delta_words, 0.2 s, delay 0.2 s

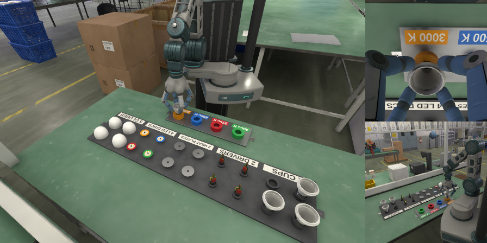R -39 509 700, 0 100 0, 29 0 -96, 52, tips 0 -35 157, 36 0 157, 0 36 157, -36 0 157. Base. Camera 575, -2 66 75, 100 3 0

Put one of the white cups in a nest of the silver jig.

R right 1 up 13 near 1 open 26t500486500i512500500m500513500r486500500 B500500500
